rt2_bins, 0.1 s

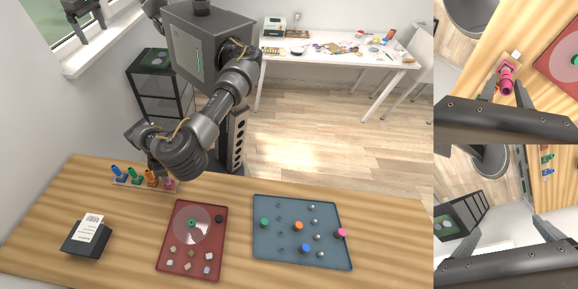R 390 -228 1351, 1 -9 -100, 79 61 -5, 110. L 436 189 902, 0 0 -100, 43 90 0, 37. Base. Camera 522 675 1646, -39 -50 -78, -78 63 -2

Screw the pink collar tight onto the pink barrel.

0 128 128 128 128 128 128 0 128 128 128 128 128 128 254 128 128 128
